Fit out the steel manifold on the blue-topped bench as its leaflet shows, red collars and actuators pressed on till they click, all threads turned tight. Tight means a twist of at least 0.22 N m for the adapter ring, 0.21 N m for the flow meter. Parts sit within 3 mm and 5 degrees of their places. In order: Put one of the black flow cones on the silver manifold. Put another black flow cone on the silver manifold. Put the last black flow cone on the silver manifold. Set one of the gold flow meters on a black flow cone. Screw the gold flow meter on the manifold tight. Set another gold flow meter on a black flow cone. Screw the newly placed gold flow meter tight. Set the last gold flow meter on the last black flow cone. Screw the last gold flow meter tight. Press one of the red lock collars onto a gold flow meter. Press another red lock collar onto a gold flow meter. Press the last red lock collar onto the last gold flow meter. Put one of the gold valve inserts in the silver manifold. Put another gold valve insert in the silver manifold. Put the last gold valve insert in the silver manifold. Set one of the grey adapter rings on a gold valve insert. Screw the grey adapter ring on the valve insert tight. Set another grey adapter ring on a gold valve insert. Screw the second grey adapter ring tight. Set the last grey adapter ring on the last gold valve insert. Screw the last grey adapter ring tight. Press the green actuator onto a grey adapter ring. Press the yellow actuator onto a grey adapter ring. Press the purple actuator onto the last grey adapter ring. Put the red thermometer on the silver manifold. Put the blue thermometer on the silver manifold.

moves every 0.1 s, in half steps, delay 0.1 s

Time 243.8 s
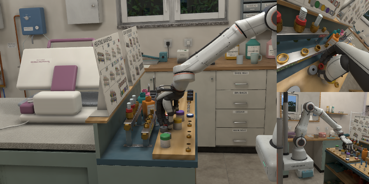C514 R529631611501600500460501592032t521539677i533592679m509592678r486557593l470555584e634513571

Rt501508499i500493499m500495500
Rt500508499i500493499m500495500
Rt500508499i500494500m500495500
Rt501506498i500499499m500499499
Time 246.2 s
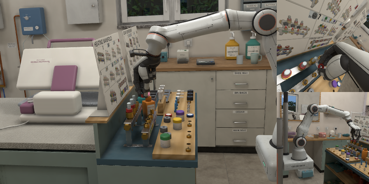C514 R500589615501600500461501592018t522546676i534584678m508586678r486561580l469560572e617519573

R465488507
R488518504
R500520500
R504508502
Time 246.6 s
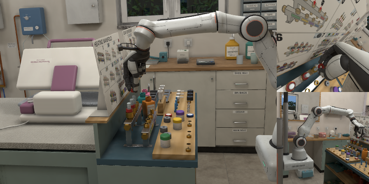C514 R492588616502600500460501592018t522546676i534584678m508586678r486561580l469560572e612521574

hold
hold
hold
hold
R502506501503500503500
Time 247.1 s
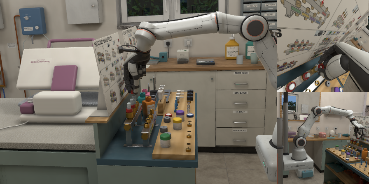C514 R493588616501600500460500592018t522546676i534584678m508586678r486561580l469560572e613521574

R502516501506500507500
R503520499
R503520499
R502524501502500501500t500521493m500489495
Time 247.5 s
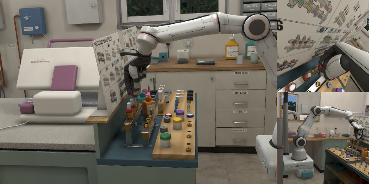C514 R492592616498600503460497592018t522546676i534584678m508586678r486561580l469560572e614520573

R502528501
R502528501
R502524501
R502514501
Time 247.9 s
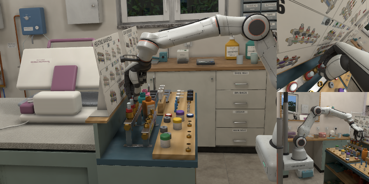C514 R492598616498600503460496592018t521546676i534584678m508586678r486561580l469560572e614521573

hold
hold
R502500501t502526492i497486495m500487495
R502504501t502531489i497483494m500485493
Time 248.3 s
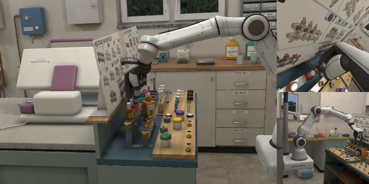C514 R492600616498600503460496592018t521546676i534583678m509586678r486561580l469560572e613521573

R502512501t503532489m499484493
R502518501m499484493
R503522499t503533488
R502528501
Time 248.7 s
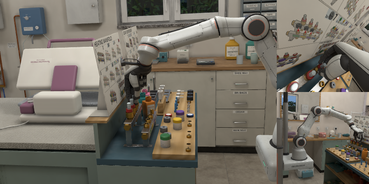C514 R492601616497600504460495592017t520546676i534582678m509585677r486561580l469560572e613521573

R502530501
R502528501t505534488i497486495m499485494
hold
R502526501
R502518501
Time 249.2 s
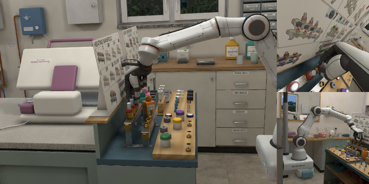C514 R492601616497600504460495592017t520546676i534582678m508585677r486561580l469560572e613521573

R502508501
R502498501
R502492501
R502492501
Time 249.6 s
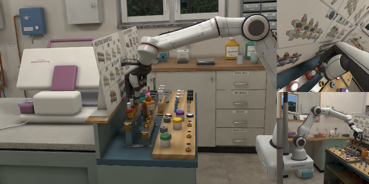C514 R492601616498600503460496592017t520546676i534583678m508586678r486561580l469560572e613521573

R502492501
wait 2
R502494501t502517495i498492497m500492497
R502496501500498500500t499500500i500499500m500499500
Rt500499500i500501500m500501500
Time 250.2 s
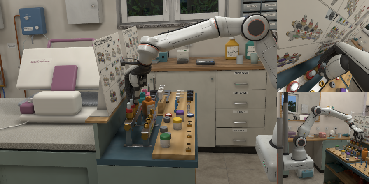C514 R492600616498600503460496591019t520545677i534584678m508586678r486561580l469560572e614521573

R502494501500498500500t500499500i500501500m500502500
R503474499t500499499i500502499m500502499
R504450500t500498500i500503500m500503500
R516432494499498502500t501494500i500509500m500506500r500497504l501497503
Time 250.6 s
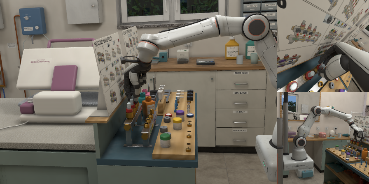C514 R492596616498600503459496591022t520544676i534585678m508588678r486561580l469560572e614520573

R530432485t501496500m501505500r500496505l500498504
R558468466498494499500r500497510l501497508
R582514450499492497500l501499505
R587536448499492497500r500500506
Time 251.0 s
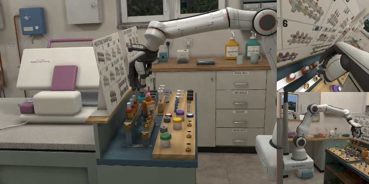C514 R501587610497600503456496590033t521539676i534594678m509594678r486557588l469556579e623516572

R580536453499492497500r500500503l500500502
R563530464499494497500r500500503l500500502
R548522473499496497500l500500502
R526510485r500500502l501500502
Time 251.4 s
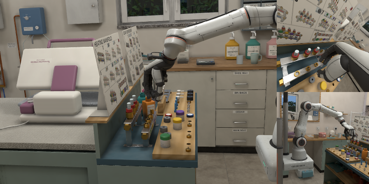C514 R517594601497600503451496587033t521539676i534594678m509594678r486557593l469556582e640511569

Rl501500502
hold
R501500503l500499502
hold
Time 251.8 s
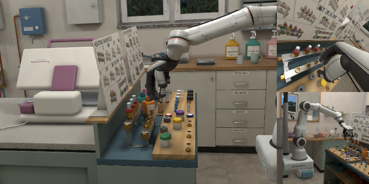C514 R519595600498600503451497587033t521539676i534594678m509594678r486557594l470556584e642511569

hold
hold
R502500501
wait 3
Rt500498501i500503501m500499499
Rt500487503i499516503m499488492
Rt500470503i494531503m498470466
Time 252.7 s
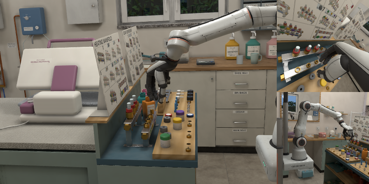C514 R519595600498600502451497587035t521538677i534596679m509593677r486557594l469555585e642511569

Rt500455499i493540500m500470444
Rt501463497i491534496m501483443
Rt500474496i494523495m501497469
Ri495511496m501499488
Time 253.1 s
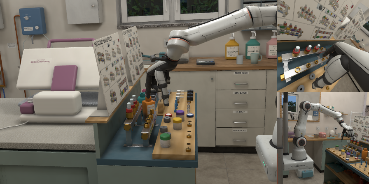C514 R519595600498600502451497587087t521492677i525641679m508561615r486557594l469555585e642511569

Rm500501494
hold
hold
hold
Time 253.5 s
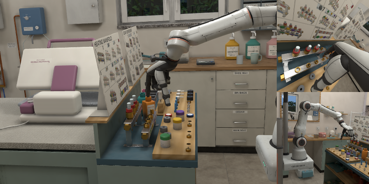C514 R519595600498600502451497587100t521484675i521648676m509562606r486557594l469555585e642511569

hold
R508504497t501505502i500495502
R514508493500498500500t501511501i500486502
R514510493t500515501i500482502
R514508493
R516512492i500491499
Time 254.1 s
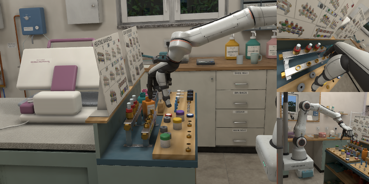C514 R521597598498600503450497587080t521496677i522631678m508562606r486557594l469555585e645511568

R518514493500498500500t500501498i500490499
R522520490t500501498i500489500
R522522488498498499500t500507500i500487498
R523522486498498499500t500512500i500487491
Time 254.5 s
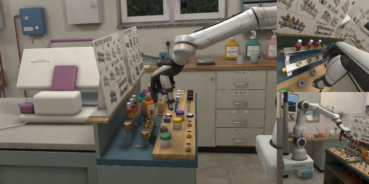C514 R525601596498600502449497586068t521502677i522619678m508562606r486557594l469555585e648510568

R525522487500498500500t500511500i500488485
R525524487500496500500t500510500i502489482
R525526487t500509499i502490488
R526526485t500510493i502490494
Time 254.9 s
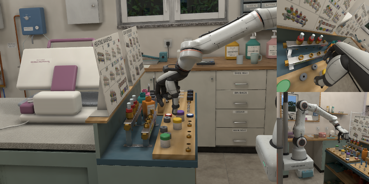C514 R530607593498600502447497585045t521515677i523601660m509562606r486557594l469555585e652510568

R529526484499498497500t500512485i500498499
R528528486499496497500t502512480i501496500
R525526487t502511485i500497500
R528526486500498500500t502510492
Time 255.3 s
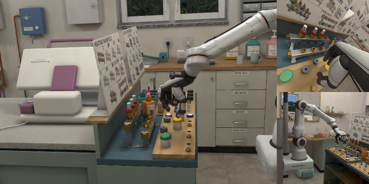C514 R536613590499600502445498584026t523531659i524595657m509562606r486557594l469555585e655510568

R526526485500498500500t499499502i500498499
R526526485498498499500t499503501i501492497m500500497r500500497l501501497
R528526486498498499500t500498499i500499500m501500500r499500500l501500500
R528526486500496500500t502506497m500500501r500500501
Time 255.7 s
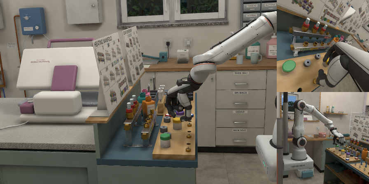C514 R542619586499600502444498583019t523536657i525590655m509562604r486557593l470556583e658510568

R523526486r500500501
R522522490498498499500
R522520490t500501500
R520520489498498499500
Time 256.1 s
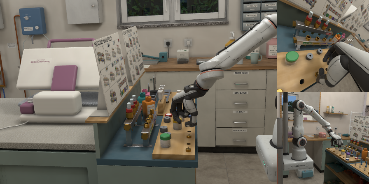C514 R547624583499600502443498582016t525540655i524592657m509562606r486557594l470555585e661510569

R518520488
R516518492501498498500
R510514496
R508512497
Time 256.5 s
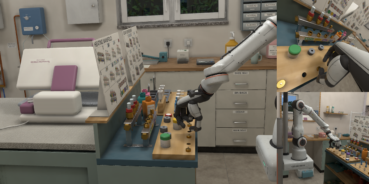C514 R551628581500600502441498581016t524540655i524592657m509562606r486557594l470555585e661510569

R505512498
R503512499
R503510499
R503506499
